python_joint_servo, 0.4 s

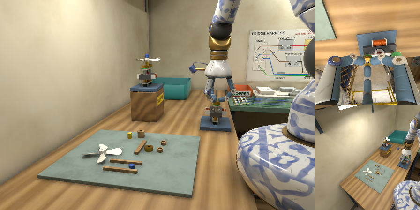R joints 16 22 -34 122 19 41 55, 325 -269 103, 1 0 -100, -46 -89 0, 13, tips 0 -15 132, 13 7 132, -13 8 132. Torso joints 492. Base. Camera 211 558 290, 37 -90 -24, -92 -38 -1
arm.servo_j([0.277, 0.379, -0.599, 2.128, 0.332, 0.716, 0.952])
arm.gripper.move(0.013)
arm.move_thumb(0.000, -0.015, 0.132)
arm.move_index(0.013, 0.007, 0.132)
arm.move_middle(-0.013, 0.008, 0.132)
torso.move(0.492)
base.move(0.000, 0.000, 0.000)

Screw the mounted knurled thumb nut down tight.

arm.servo_j([0.370, 0.345, -0.487, 2.126, 0.246, 0.717, 0.510])
arm.gripper.move(0.016)
arm.move_thumb(0.000, -0.017, 0.134)
arm.move_index(0.013, 0.009, 0.134)
arm.move_middle(-0.015, 0.007, 0.134)
